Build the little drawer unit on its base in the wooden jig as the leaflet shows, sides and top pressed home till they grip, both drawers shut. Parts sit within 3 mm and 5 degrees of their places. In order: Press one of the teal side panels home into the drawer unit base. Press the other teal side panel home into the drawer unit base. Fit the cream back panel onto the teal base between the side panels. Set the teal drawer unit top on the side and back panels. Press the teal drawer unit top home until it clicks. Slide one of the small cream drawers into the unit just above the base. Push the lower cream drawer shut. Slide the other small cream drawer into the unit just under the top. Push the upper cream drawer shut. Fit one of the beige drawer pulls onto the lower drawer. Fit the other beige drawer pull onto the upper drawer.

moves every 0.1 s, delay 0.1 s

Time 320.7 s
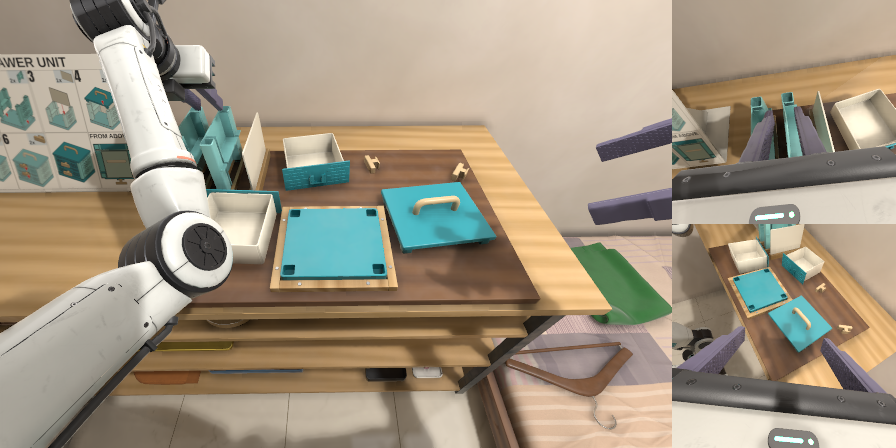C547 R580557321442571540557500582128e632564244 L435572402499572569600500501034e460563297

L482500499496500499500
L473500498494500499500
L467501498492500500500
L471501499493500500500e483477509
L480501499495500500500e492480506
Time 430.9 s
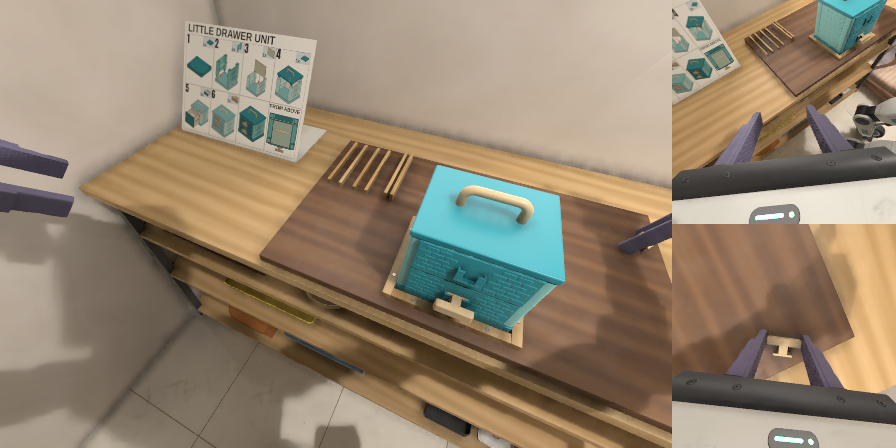C547 R651615344487597521586500551055e629555261 L420558320558571541558500418074e363537224

hold
hold
R500490500
R498480499500499500500
R490475495499497499500
R481474491499494499500
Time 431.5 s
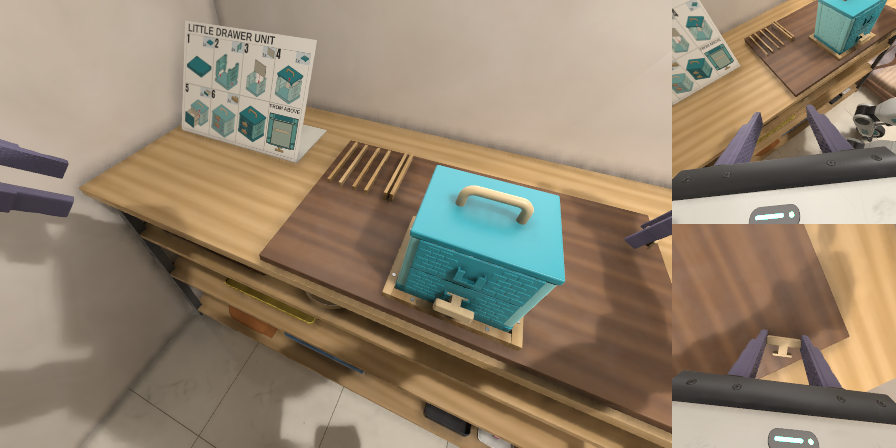C547 R648607342488597520584499554055e630553260 L420558320558571541558500418074e363537224

R471473486498491499500
R462472483497488499500
R458471481497487499500
R457470480498487500500
R457471480498486500500
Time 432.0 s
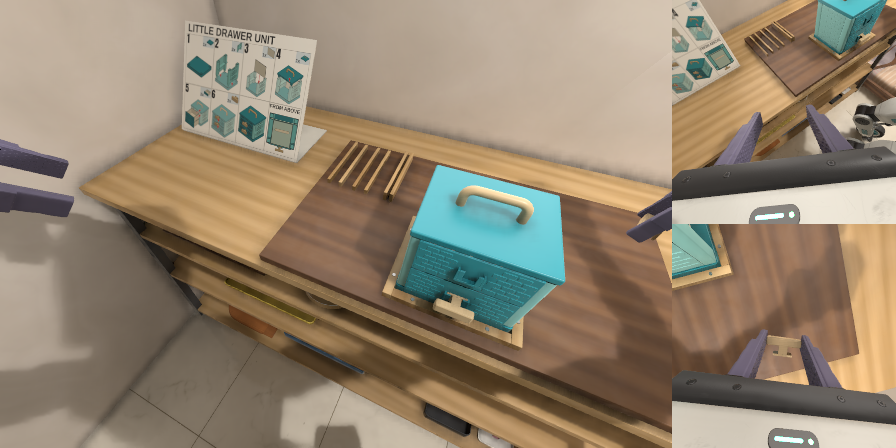C547 R629592334487598515572499570055e634548252 L420558320558571541558500418074e363537224

R456471481497485499500
R456472480498484499500
R455474479498482500500e500492503
R454476477498479501500e500489504
R453478477499477501500e500488504
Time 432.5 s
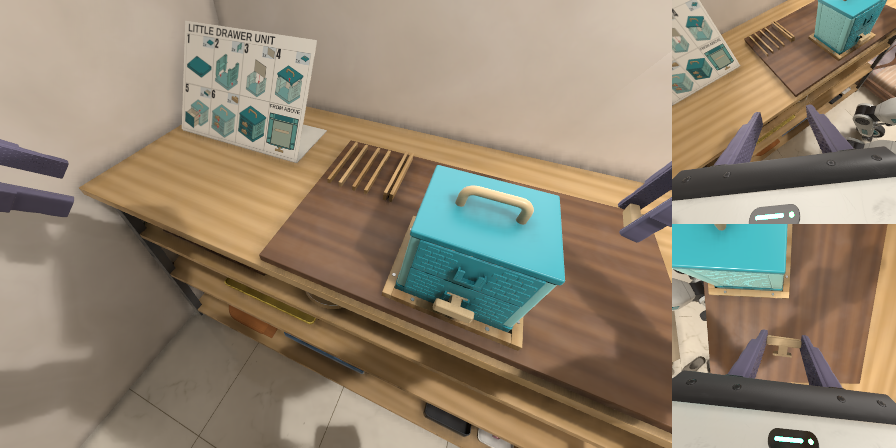C547 R602576321486599507541499591055e634544253 L420558320558571541558500418074e363537224

R452481475500474501500e499489506
R452484474500470502500e498490508
R451489472499466504500e496493511
R451492471499463505500e495494513
R452495470498461505500e493493517
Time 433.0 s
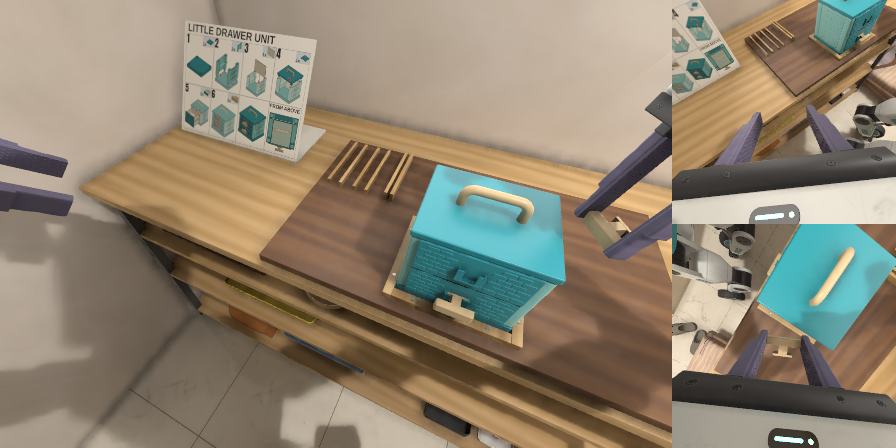C547 R578570307481598498487499599055e633539257 L420558320558571541558500418074e363537224

R452497469498460505500e492494519
R452498468497459505500e488493525
R453499469496460505500e483490530 Le500500499
R455504478497462504500e478489533
R459510490499467502500e474490535
